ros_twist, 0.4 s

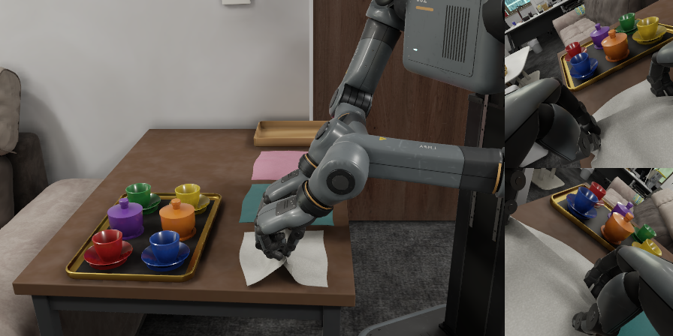R 510 29 17, 3 3 -100, 89 -46 1, 33, tips 16 19 124, 26 70 124, 6 68 125, -13 41 66. L 575 158 60, -9 -22 -97, -88 47 -3, 0, tips 17 -34 122, 23 -45 123, 6 -47 122, -14 -43 56. Base. Camera 920 966 584, -32 -87 -38, -93 36 -4

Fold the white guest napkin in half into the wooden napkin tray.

right_twist: {linear: {x: 0.000, y: 0.000, z: 0.000}, angular: {x: 0.00, y: 0.00, z: 0.00}}
right_gripper: {position: 0.026}
right_thumb: {thumb_x: 0.000, thumb_y: 0.000, thumb_z: 0.000}
right_index: {index_x: -0.001, index_y: -0.011, index_z: 0.000}
right_middle: {middle_x: 0.000, middle_y: -0.012, middle_z: 0.000}
right_ring: {ring_x: 0.000, ring_y: 0.000, ring_z: 0.000}
left_twist: {linear: {x: 0.000, y: 0.000, z: 0.000}, angular: {x: 0.00, y: 0.00, z: 0.00}}
left_gripper: {position: 0.001}
left_thumb: {thumb_x: 0.000, thumb_y: 0.000, thumb_z: 0.000}
left_index: {index_x: 0.000, index_y: 0.000, index_z: 0.000}
left_middle: {middle_x: 0.000, middle_y: 0.000, middle_z: 0.000}
left_ring: {ring_x: 0.000, ring_y: 0.000, ring_z: 0.000}
cmd_vel: {linear: {x: 0.000, y: 0.000}, angular: {z: 0.000}}
